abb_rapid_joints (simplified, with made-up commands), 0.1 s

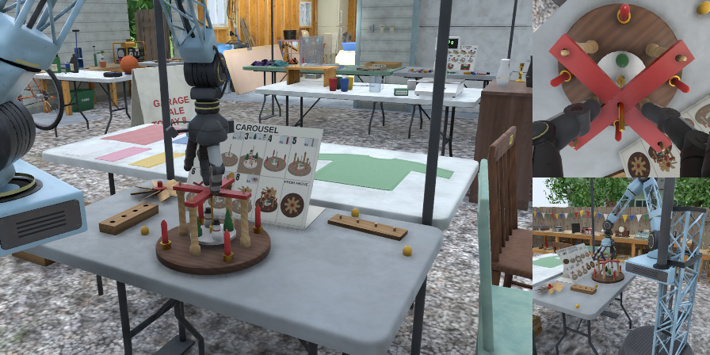R joints 40 28 46 129 -34 36 -36, 550 0 187, 0 1 -100, 37 93 1, 50, tips 0 -38 176, 30 120 161, 0 35 178, -30 124 157. Torso joints 488. Base. Camera -179 -978 578, 65 69 -30, 72 -69 -1
MoveAbsJ [39.7,28.0,46.1,128.7,-34.3,35.8,-36.5], v10, fine, tool0;
g_MoveTo 49.8;
Set_thumb [0.0,-37.7,175.7];
Set_index [30.3,120.1,161.0];
Set_middle [0.0,35.3,177.9];
Set_ring [-30.3,123.7,157.4];
Set_torso [488.4];
Set_base [0.0,0.0,0.0];

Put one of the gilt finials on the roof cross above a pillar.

MoveAbsJ [39.8,27.9,46.3,128.6,-34.0,36.0,-36.7], v10, fine, tool0;
g_MoveTo 49.7;
Set_thumb [0.0,-38.3,175.9];
Set_index [30.3,125.6,155.8];
Set_middle [0.0,35.8,178.0];
Set_ring [-30.3,124.7,156.4];
Set_base [0.1,0.0,0.0];
